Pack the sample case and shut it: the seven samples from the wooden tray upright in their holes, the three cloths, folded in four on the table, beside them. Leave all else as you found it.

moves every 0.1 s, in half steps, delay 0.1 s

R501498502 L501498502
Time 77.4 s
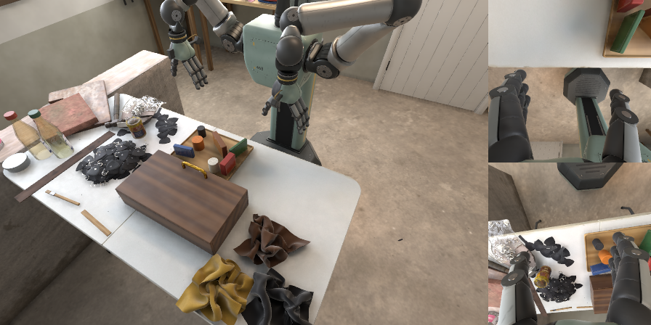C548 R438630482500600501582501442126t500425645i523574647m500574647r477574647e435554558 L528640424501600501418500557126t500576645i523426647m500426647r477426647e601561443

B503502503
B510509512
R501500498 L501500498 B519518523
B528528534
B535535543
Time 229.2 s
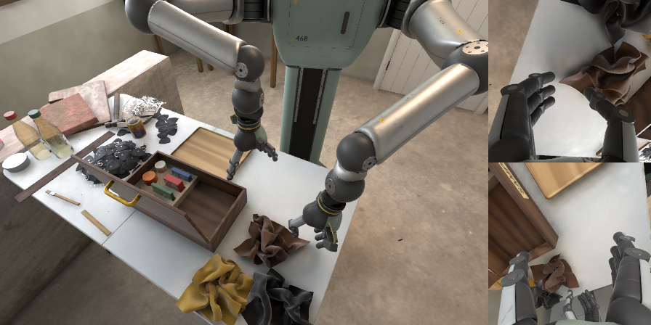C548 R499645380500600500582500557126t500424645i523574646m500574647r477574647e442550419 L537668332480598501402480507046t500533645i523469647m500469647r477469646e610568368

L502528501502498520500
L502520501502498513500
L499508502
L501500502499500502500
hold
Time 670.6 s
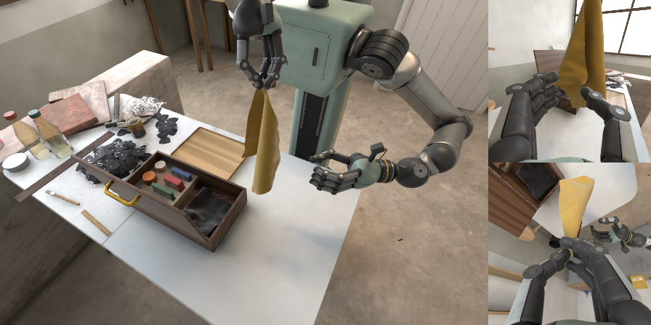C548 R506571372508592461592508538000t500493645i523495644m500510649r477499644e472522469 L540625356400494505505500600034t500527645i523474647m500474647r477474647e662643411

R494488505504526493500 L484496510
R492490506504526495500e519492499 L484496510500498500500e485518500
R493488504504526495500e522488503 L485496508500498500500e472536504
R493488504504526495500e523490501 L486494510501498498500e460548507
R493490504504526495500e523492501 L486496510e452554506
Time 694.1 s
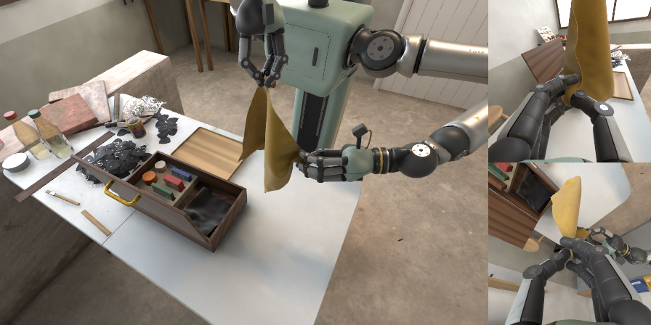C548 R507572374506595468595504531000t500493645i523495644m500510649r477499644e480518470 L533617353403519517521518596000t500504645i523505644m500489649r477505644e665578383

R512512508501482502500 L542488500490504493500
R512512508501482504500 L542488500490502491500
R513514506499482504500 L542486498488504490500
R514516508499480504500 L542486498488504490500
R514518508501478504500 L542486498487504488500
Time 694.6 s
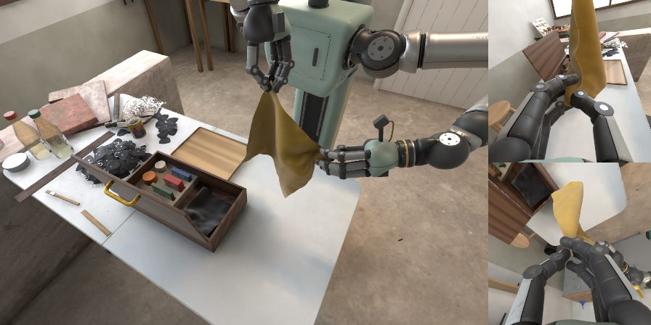C548 R511576375508595470588507546000t500493645i523495644m500510649r477499644e479518471 L544614352406528518525526593000t500504645i523505644m500489649r477505644e669568392

R516518509501478504500 L542484498487504488500
R519520508499478504500 L543482496487506488500
R519522508499478504500 L543482496486506490500e498460529
R518526510501478504500 L543484496485504489500e495458530
R522526511501478504500 L540484498485504487500
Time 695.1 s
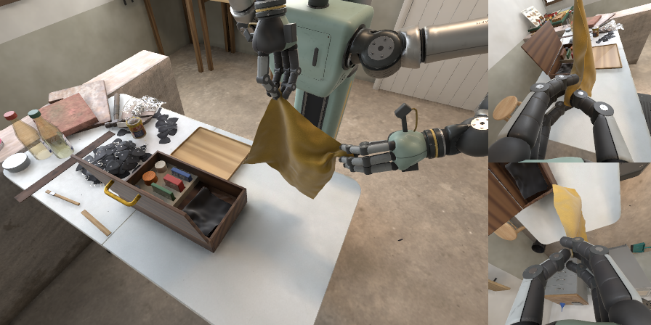C548 R516581376511595472577510563000t500493645i523495644m500510649r477499644e478519470 L556610351410540518532533589000t500504645i523505644m500489649r477505644e670558401

R522526511501480504500 L540484500487504488500
R522526511501480502500 L542486500487504488500t500489495
R522528511499478502500 L541488502485506487500
R521528513499478504500 L538488505487506488500
R523526515501480504500 L535490509486504490500
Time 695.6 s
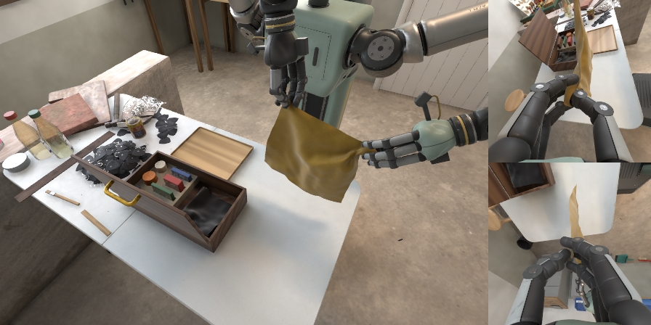C548 R522589378513596475562512578000t500493645i523495644m500510649r477499644e477520468 L568607350416552515540541582000t500503645i523505644m500489649r477505644e668548410

R524528516501480504500 L536492511486504490500
R524530516499482504500 L538492514489504488500e495480536
R522530517499482502500 L537492515489504488500e502492536
R524532518501482502500 L538494520488504490500e505498537
R524532518501484504500 L535496521488504490500e505498537
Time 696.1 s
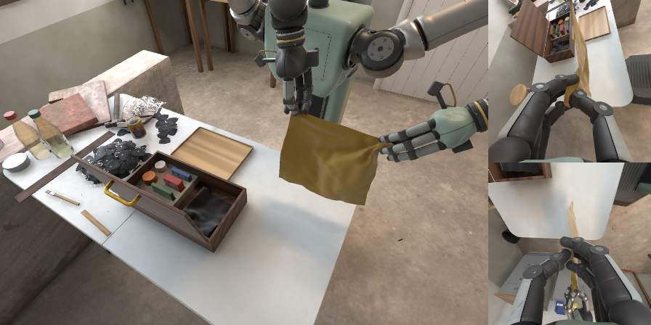C548 R528598382513597478546514588000t500493645i523495644m500510649r477499644e477521466 L578605352423562512548545576000t500503645i523505644m500489649r477505644e667542421

R520528517499486502500 L530496518490504491500e503498530
R515518513499490502500 L521496515494502494500e502500520
R506508508500494500500 L508498509
R503502505500498500500
hold
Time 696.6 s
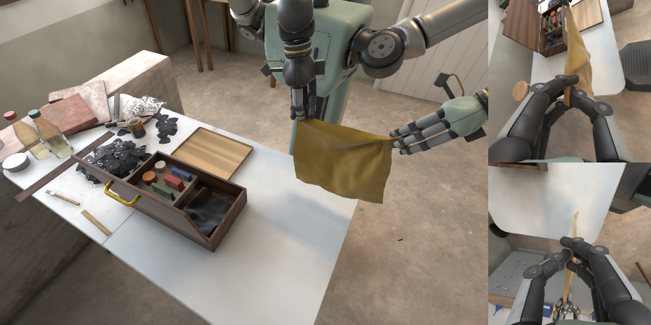C548 R532604385514597480536514592000t500493645i523495644m500510649r477499644e478522464 L585605356427568509552547571000t500503645i523505644m500489649r477505644e668542428

hold
hold
hold
hold
hold
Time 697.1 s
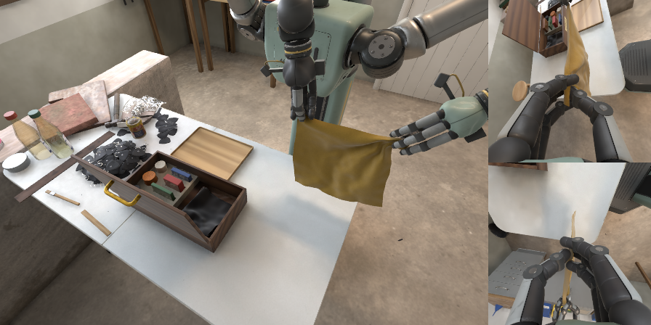C548 R533604385514597480536514592000t500493645i523495644m500510649r477499644e478522464 L585605356427568509552547571000t500503645i523505644m500489649r477505644e668542428

hold
hold
hold
hold
hold
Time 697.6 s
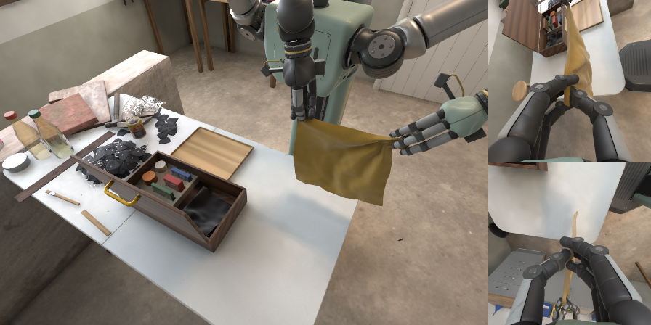C548 R532604385514597480536514592000t500493645i523495644m500510649r477499644e478522464 L585605356427568509552547571000t500503645i523505644m500489649r477505644e668542428

hold
hold
hold
hold
hold
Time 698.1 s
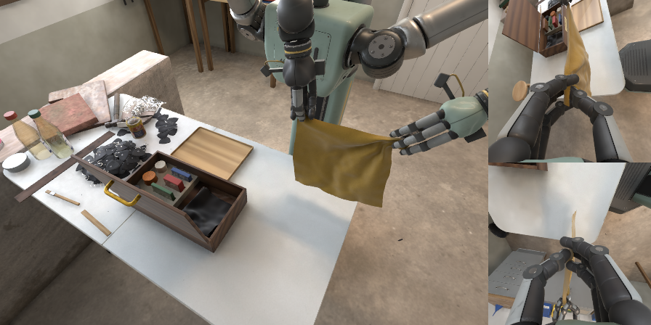C548 R532604385514597480536514592000t500493645i523495644m500510649r477499644e478522464 L585605356427568509552547571000t500503645i523505644m500489649r477505644e668542428

hold
R501502502 L501502504
R501504504 L501508504e507512496
R503510505 L502516507e512520493
R503512505 L502522507e512520493
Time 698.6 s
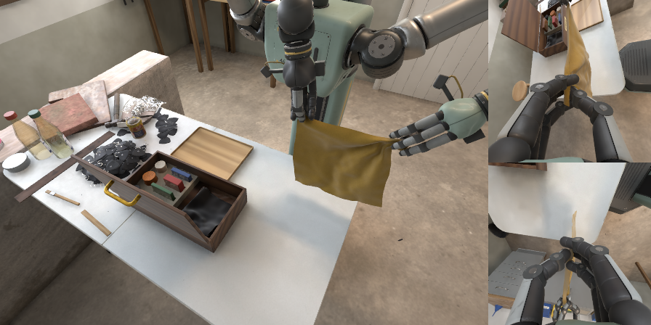C548 R533605385514597480536514592000t500493645i523495644m500510649r477499644e478522463 L585606356427568509552547571000t500503645i523505644m500489649r477505644e669543428

R502514507 L502524507e511516493
R502514509 L502524507e509516492
R502514507 L502522507e509516492
R503514505 L500520508498500499500e508518494
R503510505 L500518506
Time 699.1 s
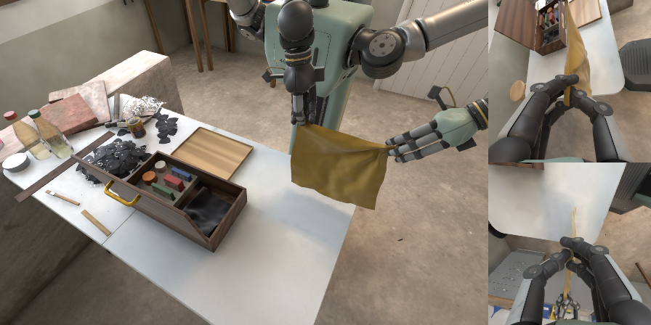C548 R533609386514597480536514592000t500493645i523495644m500510649r477499644e477524462 L586613357427568509552547571000t500503645i523505644m500489649r477505644e672548426

R502506507 L501512504
R501502504 L501504504
hold
hold
hold
hold
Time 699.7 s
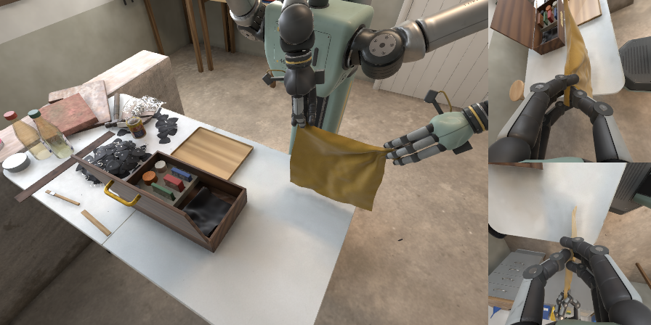C548 R534611386514597480536514592000t500493645i523495644m500510649r477499644e477524462 L586616358427568508552547571000t500503645i523505644m500489649r477505644e672549426

hold
hold
hold
R496504499 L496504499
R494510494 L494510494
R490518486499500498500 L490516486501500498500
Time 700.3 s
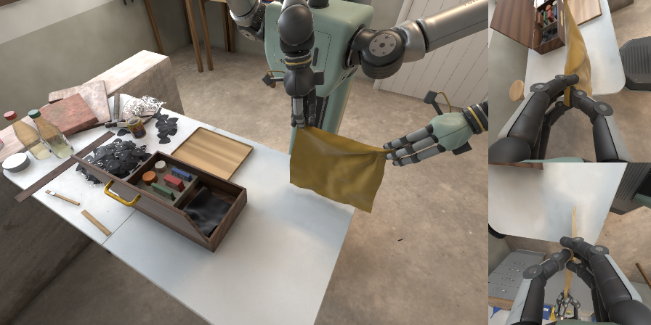C548 R533612386514597480536514592000t500493645i523495644m500510649r477499644e476525461 L585616357427568508552547571000t500503645i523505644m500489649r477505644e672549426

R486524483499500496500 L487520481
R484524483e494512486 L485522481499500498500
R485522481499502496500e498512485 L487522481
R487522481 L487522481499500498500
R487524481499500496500 L487522481
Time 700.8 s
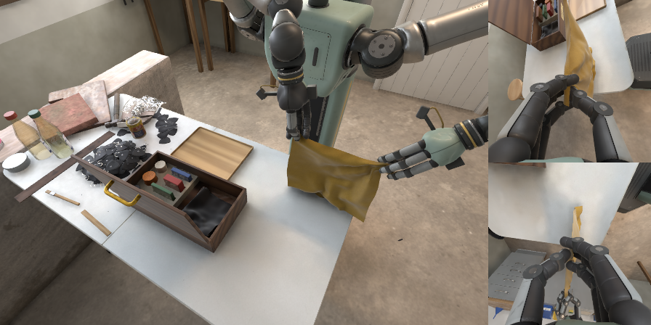C548 R530618380517596480537513592000t500493645i523495644m500510649r477499644e475528458 L582623351428569508553546571000t500503645i523505644m500489649r477505644e671550417

R485524481 L487522481499500498500
R485522481501502498500 L485520481499500496500
R487524481501502498500 L485520481502500494500
R487524481501502496500 L487520481502502494500
R485522481501502496500 L487520481502502494500
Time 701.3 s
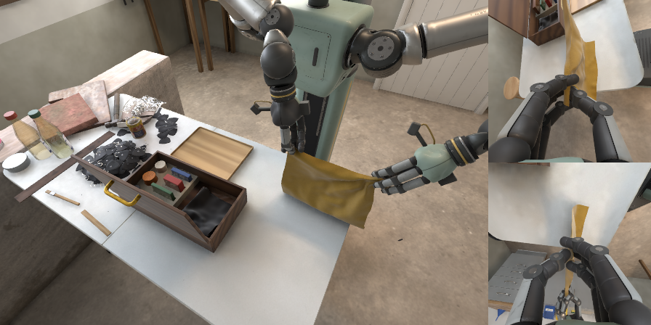C548 R526625374519596480538511592000t500493645i523495644m500510649r477499644e473533453 L579629345431572510555544571000t500503645i523505644m500489649r477505644e669552406

R485522481503502497500 L485520481502502494500
R485522481 L485520481502502494500
R485524481501502498500 L487520481500502494500
R487524481501502498500 L487520481500502494500
R487522481503502497500 L487520481502502494500
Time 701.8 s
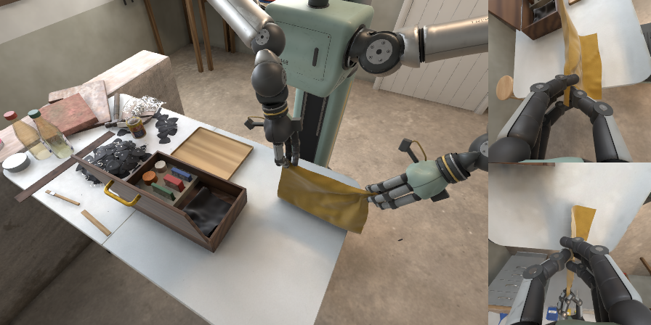C548 R522632368521596482540508591000t500493645i523495644m500510649r477499644e472539448 L575636340436576512559539570000t500503645i523505644m500488649r477505644e666555395

R485522479503502497500 L485520481502502494500
R485522479 L485520481502502494500
R485522481501502498500 L487520481502502494500
R485522481503502497500 L487518481502502494500
R485522481503502497500 L487518481502502494500
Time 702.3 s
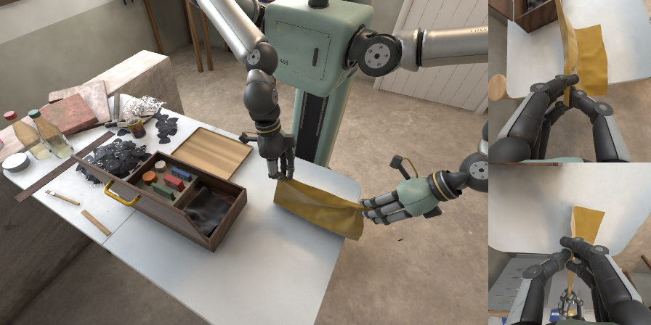C548 R519638362523596484541505591000t500493645i523495644m500510649r477499644e472545444 L571642334440578516563534570000t500503645i523505644m500488649r477505644e661560385

R485522481502502499500 L487520481502502494500
R485522481501502498500 L487520481502502494500
R485522481501502496500 L485518481499502496500
R485522481503502497500 L484518483499502496500
R485522479502502499500 L486518483502502494500
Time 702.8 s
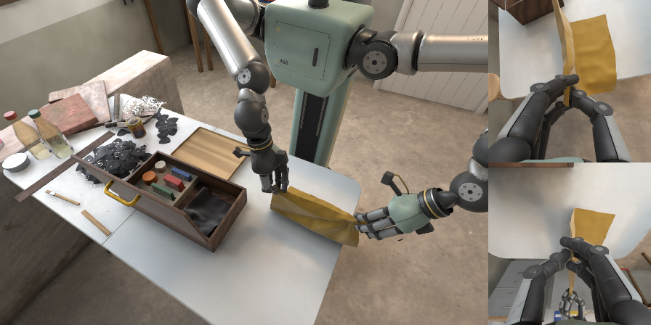C548 R515645356526596486543501590000t500493645i523495644m500510649r477499644e473551439 L568648328444581518566530569000t500503645i523505644m500488649r477505644e655564376

R485522479501502498500 L487518481502502494500
R485522481501502496500 L487518481502502494500
R485520481503502497500 L486518483502502494500
R485520481502502499500 L486518483502502494500
R490516484501502498500 L490514484501502496500
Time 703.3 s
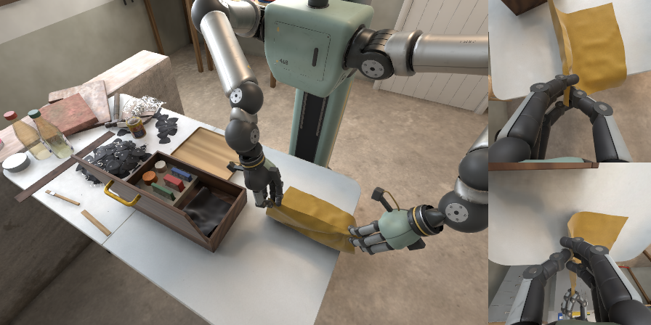C548 R511651349528595489545498589000t500493645i523495644m500510649r477499644e476559434 L564654322450584521569524568000t500503645i523505644m500488649r477505644e645562368

R493512489 L492508491501502498500
R495504496 L494502498
R499500502500500500500
L501498502
hold
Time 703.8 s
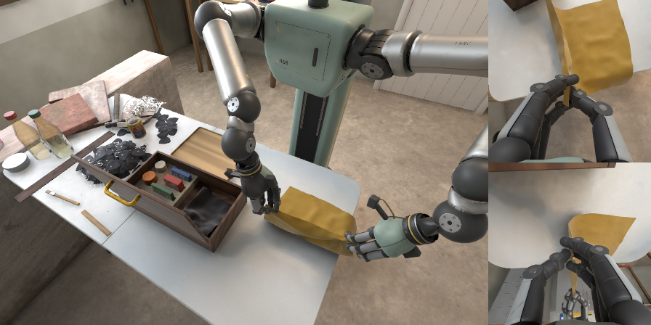C548 R510654347529595489545497589000t500493645i523495644m500510649r477499644e478562432 L563656320451584522570523567000t500503645i523505644m500488649r477505644e640561365

hold
hold
R503500509498500501500 L504498507496500499500
R509500517495498503500 L509498513494500500500
R515502526493498504500 L513500521489502503500
R518504531490498505500 L515502526486504504500
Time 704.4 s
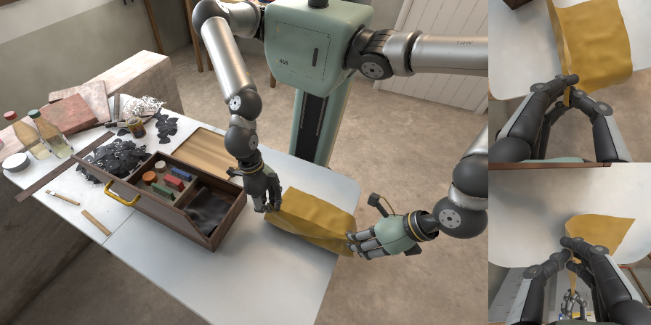C548 R511654349528595487544500590000t500493645i523495644m500510649r477499644e476561433 L564656321451585520570525567000t500503645i523505644m500488649r477505644e642561366

R519506533489496507500 L517504526486502504500
R517506532489496507500e492480512 L515504526486502504500
R520508531489496507500 L515506526486504504500
R518510531489496507500 L513508525486504504500
R518510531491496508500 L512508522486504504500
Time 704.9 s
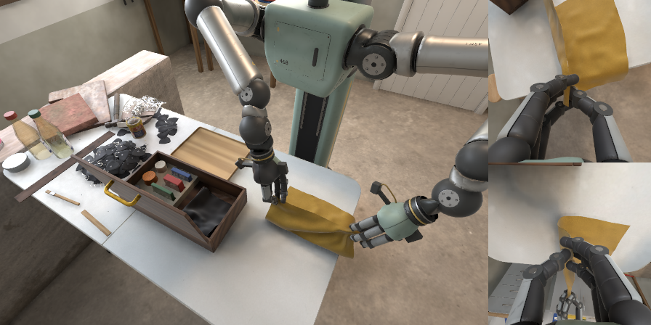C548 R516657357522595478541511590000t500493645i523495644m500510649r477499644e472556437 L568658327448585510571537560000t500503645i523505644m500488649r477505644e654567373

R518512531491496510500 L514510523486504504500
R519512529490496512500 L514512523489504503500
R519514529490496512500 L514512523489506503500
R519514529490496512500 L514514523489506503500
R518516531491496510500 L512514522488504505500
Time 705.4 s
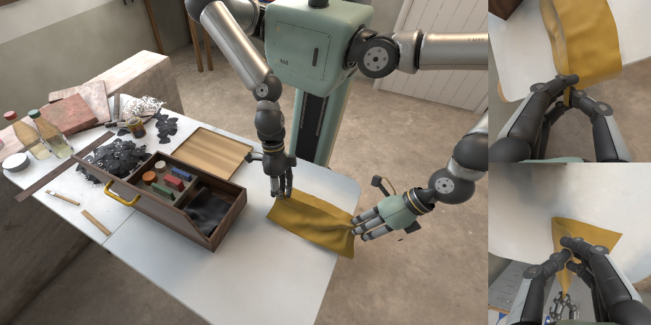C548 R521661364513594469535524590000t500493645i523495644m500510649r477499644e473552439 L572662333445584502572546551000t500503645i523505644m500488649r477505644e659564380

R518516531491496510500 L512514522488504505500
R517516528490498512500 L513514521488504505500
R519516529490498512500 L514516523489504503500
R519516529492498512500 L514516523489504503500
R519516529494498513500e515516486 L512516522489504503500
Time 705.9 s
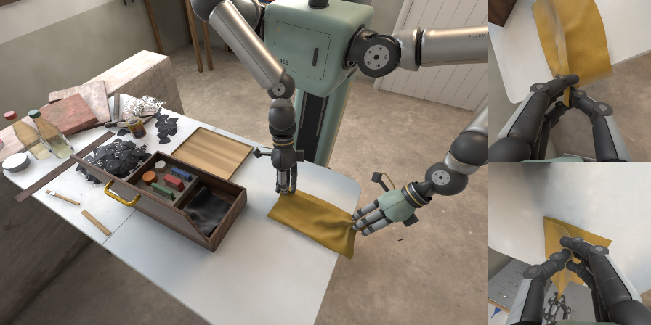C548 R525665371505592462530535589000t500493645i523495644m500510649r477499644e476551438 L575666338442582496572553544000t500503645i523505644m500488649r477505644e661560384

R519516529494498513500e507528483 L512516522489504503500
R519516529494498513500e508532481 L512516522487504500500
R517516528494498513500e515532479 L512518522487504500500
R517518528494500513500e515534479 L514518523489504503500
R517518528494500513500e519536479 L514518523489504503500
